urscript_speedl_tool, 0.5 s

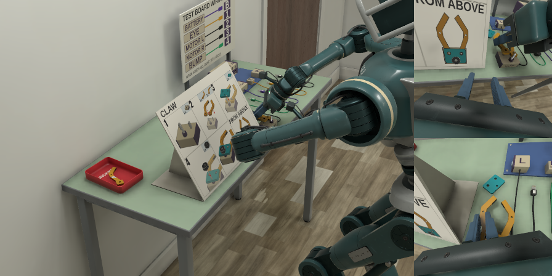R 142 949 1771, -65 75 9, 14 0 99, 12. L 211 963 1650, -57 57 59, 73 1 69, 38. Base. Camera 999, -2 50 86, 100 3 0

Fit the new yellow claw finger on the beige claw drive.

speedl(in_tool([-0.008, 0.000, 0.009, 0.00, 0.00, 0.00]), a=5) # right
rq_move(255) # right
speedl(in_tool([0.000, 0.000, 0.000, 0.00, 0.00, 0.00]), a=5) # left
rq_move(167) # left
set_base([0.000, 0.000, 0.000])
